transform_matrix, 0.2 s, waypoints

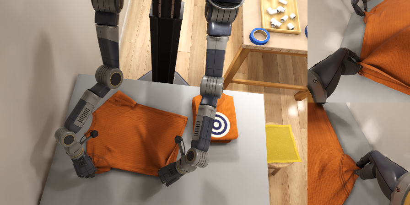R 650 -251 810, 0 0 -100, 82 57 0, 2, tips 14 38 125, 22 54 126, 4 55 126, -13 51 122, -29 53 110. L 629 87 810, 0 0 -100, -53 85 0, 0, tips 18 -48 123, 22 -62 125, 2 -49 124, -13 -54 122, -28 -56 110. Base. Camera 739 56 1890, -38 -6 -92, -13 99 -1
right matrix: -0.571 0.821 -0.003 0.650 0.821 0.571 0.000 -0.251 0.001 -0.003 -1.000 0.810; gripper: 0.002; thumb: 0.014 0.038 0.125; index: 0.022 0.054 0.126; middle: 0.004 0.055 0.126; ring: -0.013 0.051 0.122; little: -0.029 0.053 0.110
left matrix: -0.849 -0.528 0.000 0.629 -0.528 0.849 0.001 0.087 -0.001 0.001 -1.000 0.810; gripper: 0.000; thumb: 0.018 -0.048 0.123; index: 0.022 -0.062 0.125; middle: 0.002 -0.049 0.124; ring: -0.013 -0.054 0.122; little: -0.028 -0.056 0.110
base: 0.000 0.000 0.000

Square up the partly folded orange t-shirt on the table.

right matrix: -0.571 0.821 -0.003 0.650 0.821 0.571 -0.001 -0.252 0.001 -0.003 -1.000 0.811; gripper: 0.034; thumb: 0.014 0.017 0.125; index: 0.021 0.073 0.126; middle: 0.004 0.071 0.125; ring: -0.013 0.074 0.123; little: -0.029 0.075 0.110
left matrix: -0.849 -0.528 0.000 0.630 -0.528 0.849 0.002 0.088 -0.001 0.002 -1.000 0.812; gripper: 0.035; thumb: 0.015 -0.018 0.124; index: 0.021 -0.075 0.125; middle: 0.002 -0.072 0.126; ring: -0.014 -0.074 0.123; little: -0.028 -0.075 0.110
